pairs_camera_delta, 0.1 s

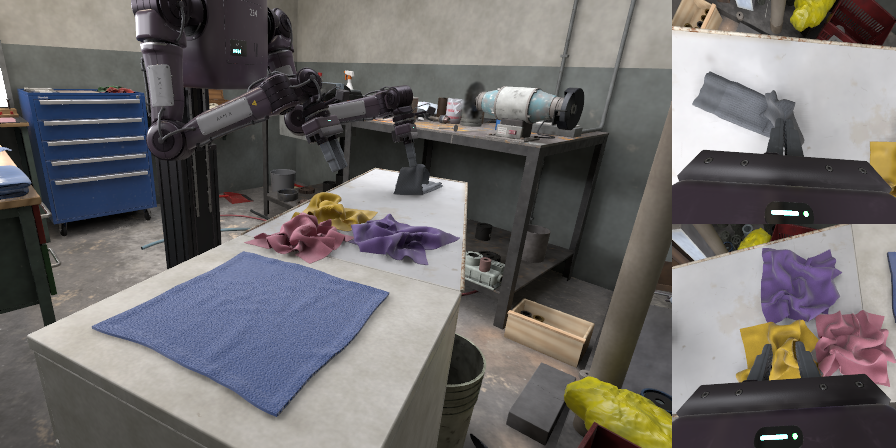R 6 -146 1035, 39 91 11, -44 29 -85, 33. L 245 -194 1324, 23 97 13, -35 21 -91, 2. Base. Camera 1160, 4 -94 -34

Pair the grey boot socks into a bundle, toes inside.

R: position x=+0 y=+0 z=+0 | L: position x=+4 y=-2 z=+11 rotation rx=+0.5 ry=+3.4 rz=+1.0 grip=-2 | base forward=+0 left=+0 turn_left=+0.0
